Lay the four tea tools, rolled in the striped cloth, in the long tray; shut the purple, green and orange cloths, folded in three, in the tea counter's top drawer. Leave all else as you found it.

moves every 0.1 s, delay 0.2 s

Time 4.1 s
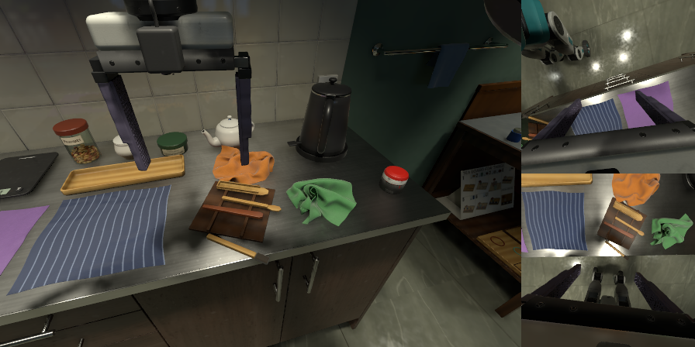C538 R477549321500600500600500508128e546494293 L386554283500600500400500492128e375499209 E495538

hold
hold
L500500500
B500500502
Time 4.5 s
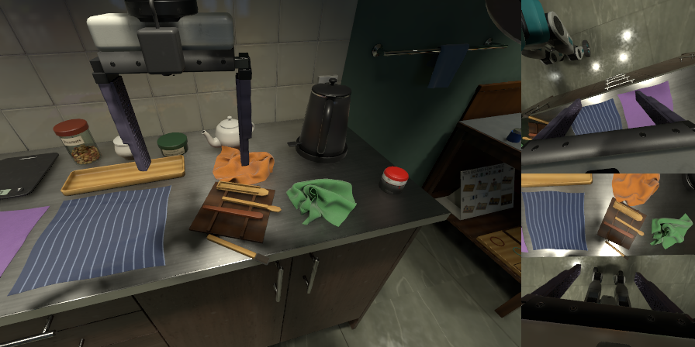C538 R477548321500600500600500508128e546494293 L386553283500600500400500492128e375499209 E495538

B500500508
B500500515
B500500522
R499500500 B500500529
B500500536
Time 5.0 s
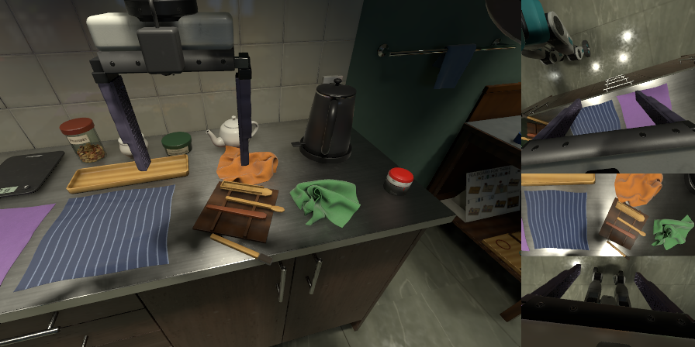C538 R477548321500600500600500508128e545494293 L386553283500600500400500492128e375498208 E495538

L499500499 B500500543
B500500549
B500500554
B500500559
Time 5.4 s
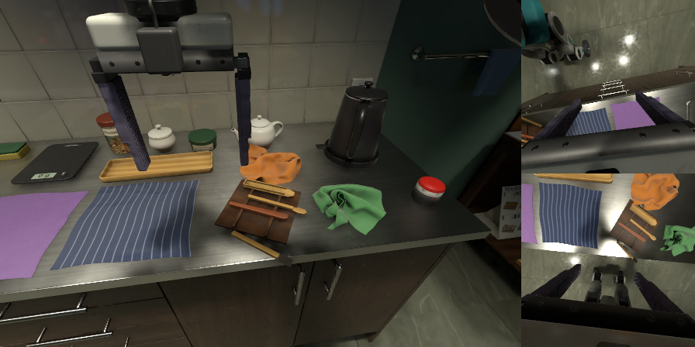C538 R477548321500600500600500508128e544494294 L386553282500600500400500492128e375499206 E495538

B500500564
R499500499 L500500499 B500500569
B500500573
B500500576
